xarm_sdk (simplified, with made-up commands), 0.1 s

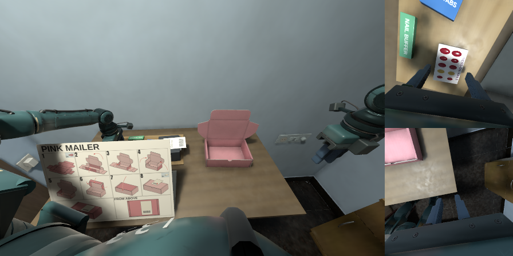R 447 -296 243, 0 1 -100, 35 -94 -1, 29. L 426 505 47, -1 0 -100, -91 -42 1, 83. Base. Camera 111 23 570, 73 21 -65, 28 -96 0
right.set_servo_cartesian([447.0, -295.9, 242.7, -179.7, -0.3, 20.3])
right.set_gripper_position(225)
left.set_servo_cartesian([426.3, 504.6, 46.7, 179.6, -0.1, -65.4])
left.set_gripper_position(643)
base.move(0.0, 0.0, 0.0)

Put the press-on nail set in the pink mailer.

right.set_servo_cartesian([447.0, -296.0, 242.6, -179.7, -0.3, 20.3])
left.set_servo_cartesian([426.5, 504.3, 24.8, 179.7, -0.1, -65.3])
base.move(0.1, 0.1, 0.0)
